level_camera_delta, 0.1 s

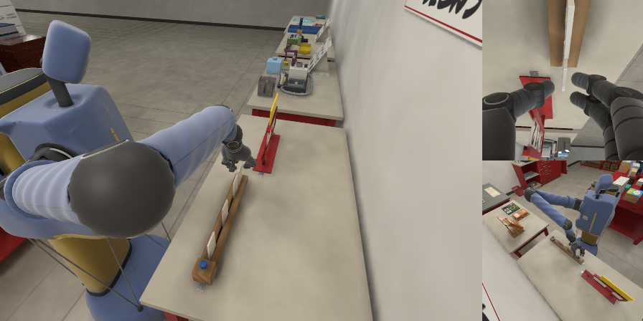R 9 650 791, 13 87 48, -97 0 25, 22, tips 0 -23 176, 15 21 178, -15 22 178. Camera 1611, 1 62 78, 100 -2 0

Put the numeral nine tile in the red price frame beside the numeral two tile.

R498531496500500500493t500504500i500495500m500496500
